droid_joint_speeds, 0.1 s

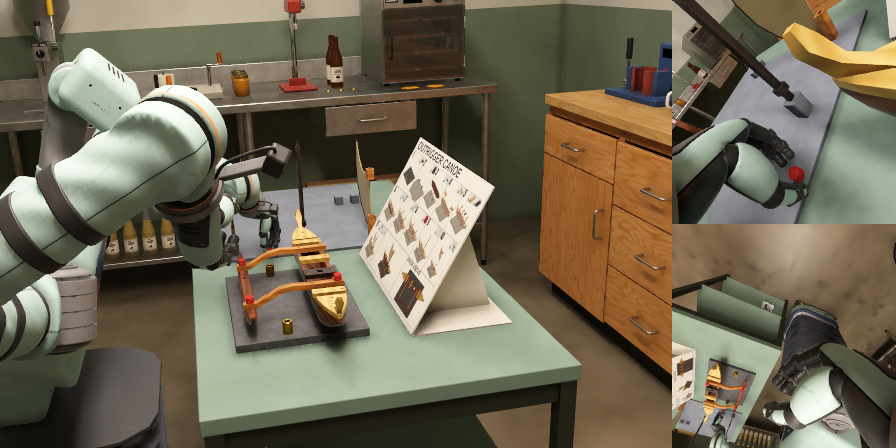R joints 99 130 -57 96 -67 132 -93, 340 -385 382, 34 93 -15, -28 -5 -96, 20, tips 13 23 105, 20 56 106, 5 56 105. L joints 86 111 -90 122 79 -82 129, 454 503 27, 0 0 -100, -50 -87 0, 28, tips 13 -19 105, 20 -60 105, 5 -60 106. Torso joints 134. Base. Camera 318 -1127 626, 17 93 -32, 98 -19 -5

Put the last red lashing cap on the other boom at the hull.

[0.00, 0.00, 0.00, 0.00, 0.00, 0.00, 0.00, 0.75, 0.000, 0.000, 0.000, 0.000, 0.000, 0.000, 0.000, 0.000, 0.000, -0.03, -0.03, -0.02, 0.01, -0.05, 0.01, 0.05, 0.65, 0.000, 0.000, 0.000, 0.000, 0.000, 0.000, 0.000, 0.000, 0.000, 0.000, 0.000, 0.000, 0.00]
